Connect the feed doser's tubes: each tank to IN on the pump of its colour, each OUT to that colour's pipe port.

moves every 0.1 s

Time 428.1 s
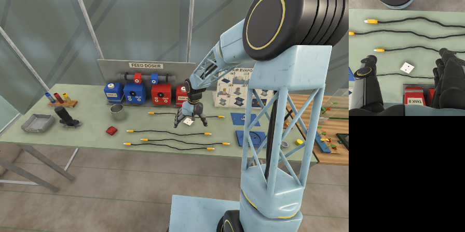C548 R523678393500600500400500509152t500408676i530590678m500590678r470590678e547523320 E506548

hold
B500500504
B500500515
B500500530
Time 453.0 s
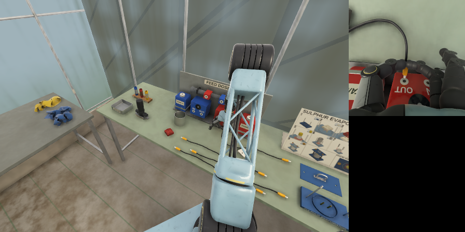C541 R588702442503600504413500549000t500487660i530589678m500507663r470589678e557548366 E477541

Rt500514491i500499501m500479485r500499500
R500499499i500504499r500504499
R501495500501500500500i500505498r500505498
R501492501501501500500i500504498r500504498
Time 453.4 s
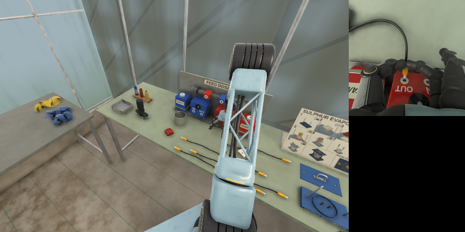C541 R589700442503600505413500550000t500487660i530591678m500507663r470592678e557548365 E477541

R501492502501501500500i500503498
R501496502r500502499
R502500503
R502503503i500501500
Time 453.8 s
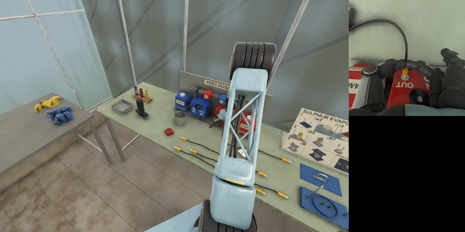C541 R589699443503600505414500550000t500487660i530594676m500507663r470594676e557547364 E477541

R502504503r500501500
R502503504
R502501504
R502500504
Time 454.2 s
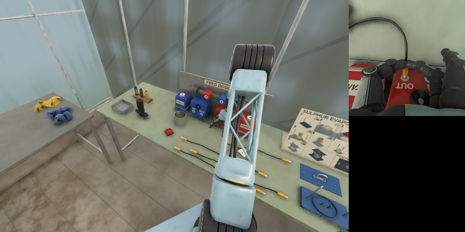C541 R590701444503600505414500550000t500487660i530594676m500507663r470595676e558549366 E477541

Rt500516489m500475482
Rt500518487m500472478
Rt500520485m500469475
Rt500522483m500466471
Rt500525480m500463466
R500499500
R498500498
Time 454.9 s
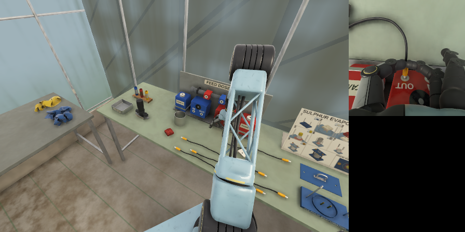C541 R590701444503600505414500550000t500487660i530594676m500507663r470595676e558549366 E477541

R498501497
R499502499t500524481m500464468r500499500
Rt500521484i500496502m500468473r500496502
R501501502t500518487i500492503m500472478r500492503
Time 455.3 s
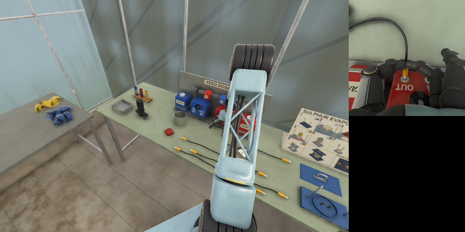C541 R590701443503600505414500550000t500487660i530594677m500507663r470593677e558548366 E477541

R502500503t500515489i500493502m500477483
R502500504t500514491i500499500m500479485r500498500
Rt500515489i500504499m500477483r500504499
R502499503t500517488i500506498m500474480r500506498
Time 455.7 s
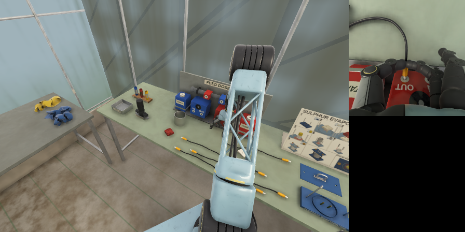C541 R590701444503600505414500550000t500487660i530589678m500506663r470589678e558549366 E477541

Rt500520486m500471477
Rt500522484i500502499m500468473r500502499
Rt500524482i500502499m500465469r500502499
R501499502t500525480m500463466
R499499500
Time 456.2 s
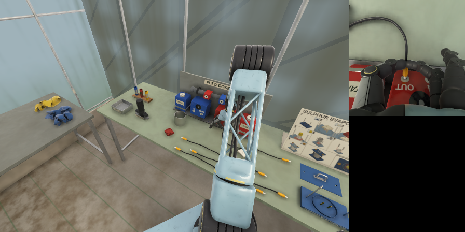C541 R590701444503600505414500550000t500487660i530594676m500507663r470594677e558549366 E477541

R498499497
R496499494
R496500493t500524481m500464468
R497500496t500521484i500496502m500468473r500496501
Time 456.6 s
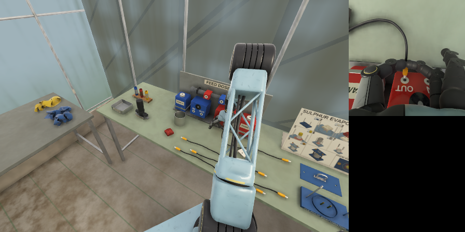C541 R589701442503600505413500550000t500487660i530594676m500507663r470594677e558548365 E477541

R498500498t500518487i500492503m500472478r500493503
Rt500515489m500477483
Rt500514490i500499500m500479484r500499501
Ri500504499r500503499
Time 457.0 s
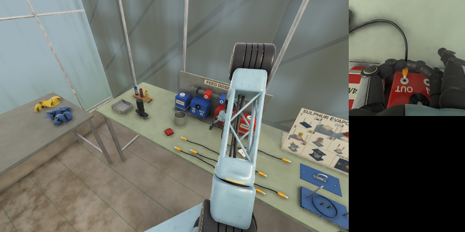C541 R588701441503600505413500550000t500487660i530588679m500507663r470589679e557547365 E477541

Ri500505498r500505498
R501497501i500504498
R502493502
R502493502i500502499r500502499
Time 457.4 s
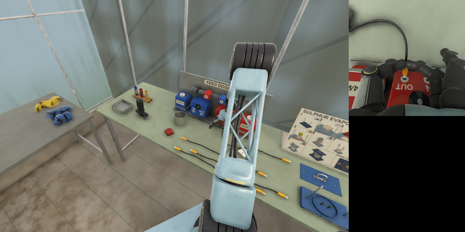C541 R589700442503600505413500550000t500487660i530593677m500507663r470593677e557547364 E477541

R502496502
R502501502
R502503503i500501500
R502504503
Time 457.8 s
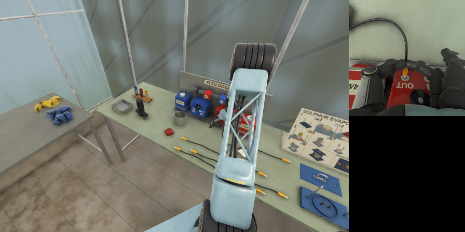C541 R590700443503600505413500550000t500487660i530594676m500507663r470594677e558548365 E477541

R502503504
R502501504
R502500504t500515489m500477483
R502499504t500517488m500474480
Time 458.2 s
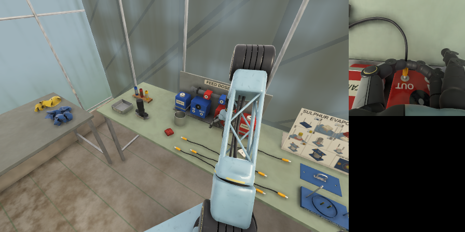C541 R590701444503600505414500550000t500487660i530595676m500507663r470594677e558549366 E477541

Rt500520485m500471476
Rt500522484m500468473
Rt500524482m500465469
Rt500525480m500463466
R500499500m500463465
R498499497
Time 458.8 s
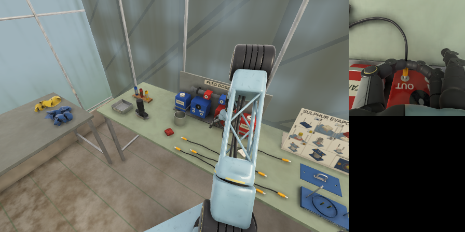C541 R590701444503600505414500550000t500487660i530595676m500507663r470594677e558549366 E477541

R497501497
R498502499t500524481i500499500m500464468
R500502501t500521484i500496502m500468473r500496501
R502501502t500518487i500493503m500472478r500493503
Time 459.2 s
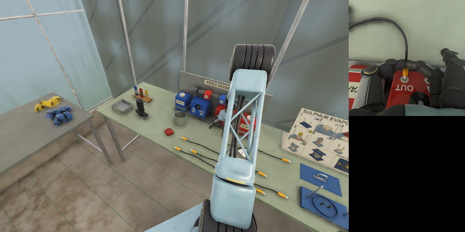C541 R589701443503600505413500550000t500487660i530593677m500507663r470592677e558548366 E477541

R502500503t500515489m500477483
R502500504t500514490i500498500m500479484r500499500
Rt500515489i500503499m500477483r500503499
Rt500517488i500505498m500474480r500505498
